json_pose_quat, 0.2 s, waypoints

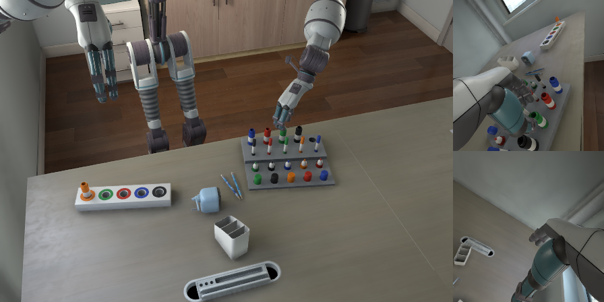R 730 -338 1368, 0 0 -100, 99 -17 0, 119, tips 21 -14 152, 30 130 154, 6 130 155. L 555 283 877, 3 -7 -100, -53 84 -8, 37, tips 21 -29 153, 34 -86 155, 9 -87 154. Camera 1579 -429 1932, -64 30 -70, 41 91 1
{"right": {"position": [0.730, -0.338, 1.368], "rotation": [0.001, -0.764, -0.645, -0.002], "gripper": 0.119, "thumb": [0.021, -0.014, 0.152], "index": [0.030, 0.130, 0.154], "middle": [0.006, 0.130, 0.155]}, "left": {"position": [0.555, 0.283, 0.877], "rotation": [0.004, -0.276, 0.960, -0.038], "gripper": 0.037, "thumb": [0.021, -0.029, 0.153], "index": [0.034, -0.086, 0.155], "middle": [0.009, -0.087, 0.154]}}

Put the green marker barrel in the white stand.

{"right": {"position": [0.731, -0.338, 1.367], "rotation": [0.001, -0.764, -0.645, -0.001]}, "left": {"position": [0.554, 0.284, 0.876], "rotation": [0.004, -0.275, 0.961, -0.034], "gripper": 0.038}}
